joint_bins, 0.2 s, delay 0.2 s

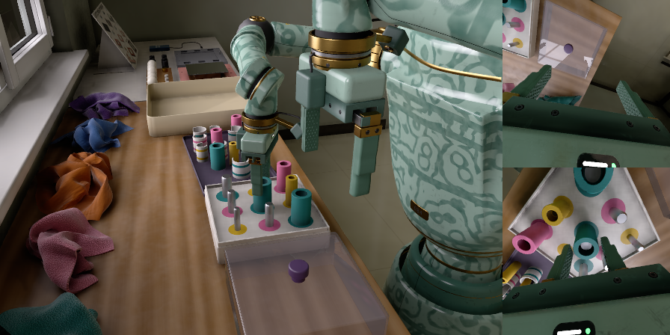R joints 115 27 -98 105 -115 102 -99, 503 -85 106, 0 -1 -100, 58 81 0, 48. L joints 141 41 -99 91 163 -130 98, 528 229 309, 0 0 -100, 0 100 0, 110. Torso joints 182. Base. Camera 774 638 552, -29 -83 -47, -94 34 -2

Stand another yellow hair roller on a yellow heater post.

131 128 129 128 130 130 127 107 128 128 128 128 128 128 128 255 128 128 128 128
